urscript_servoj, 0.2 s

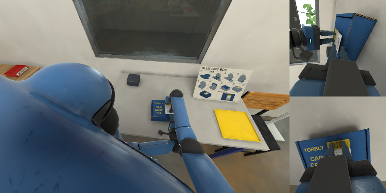R joints -42 43 48 -1 -71 3, 577 231 99, 27 22 -94, 64 -77 0, 27. L joints -41 -7 96 -73 -80 -2, 478 148 108, 74 60 -29, -23 -18 -96, 14. Torso joints 695. Base. Head 43 53. Camera 82 49 833, 44 41 -80, 68 -73 0
servoj([-0.7367, 0.7487, 0.8420, -0.0168, -1.2386, 0.0466]) # right
rq_move(181) # right
servoj([-0.7122, -0.1266, 1.6825, -1.2701, -1.3943, -0.0401]) # left
rq_move(216) # left
set_torso([0.695])
set_base([0.000, 0.000, 0.0000])
set_head([0.7497, 0.9234])

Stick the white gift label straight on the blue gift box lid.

servoj([-0.7353, 0.7548, 0.8074, -0.0131, -1.2165, 0.0450]) # right
servoj([-0.7051, -0.1230, 1.6808, -1.2675, -1.3884, -0.0446]) # left
